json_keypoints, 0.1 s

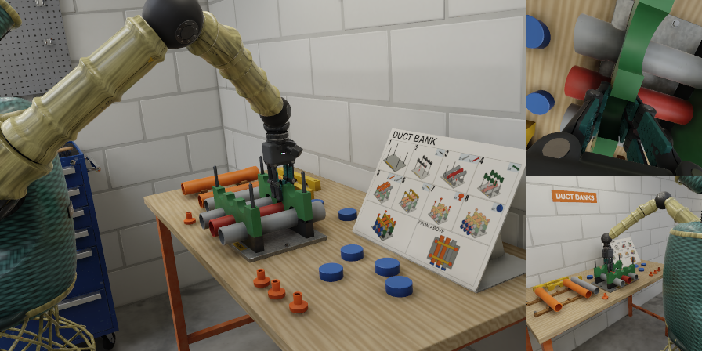R 761 74 109, -1 -1 -100, -98 -21 1, 24. Base. Camera 425 -1265 526, 20 95 -25, 97 -23 -10
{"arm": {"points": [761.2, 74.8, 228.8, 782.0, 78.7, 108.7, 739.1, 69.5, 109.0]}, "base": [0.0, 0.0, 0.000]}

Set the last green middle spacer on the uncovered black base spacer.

{"arm": {"points": [761.4, 74.7, 222.5, 778.4, 77.9, 102.4, 743.2, 70.3, 102.6]}}
